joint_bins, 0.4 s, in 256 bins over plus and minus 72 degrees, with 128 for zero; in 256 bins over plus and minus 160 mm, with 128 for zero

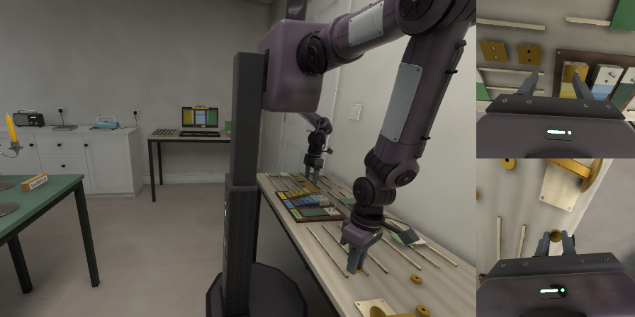R joints 24 98 -103 117 -12 -19 157, 116 -428 73, 0 0 -100, -90 -43 0, 23. L joints 49 44 -96 111 -64 -40 150, 281 140 79, 0 1 -100, 1 -100 -1, 69. Torso joints 886. Base. Camera -266 -824 478, 16 95 -28, 99 -15 4

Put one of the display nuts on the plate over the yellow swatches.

134 114 136 141 108 106 127 30 130 156 127 131 143 140 100 160 127 128 128 128
